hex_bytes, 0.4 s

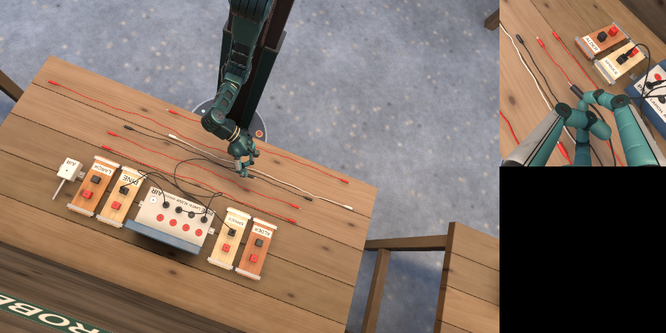R 158 1072 283, 28 72 -64, -96 19 -20, 15, tips 0 29 105, 8 5 149, -7 4 149. Base. Camera 1194, 15 95 27, 99 -16 0

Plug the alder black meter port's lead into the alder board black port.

AF77A08426649E62ACE51800800800800800800800800800800800800
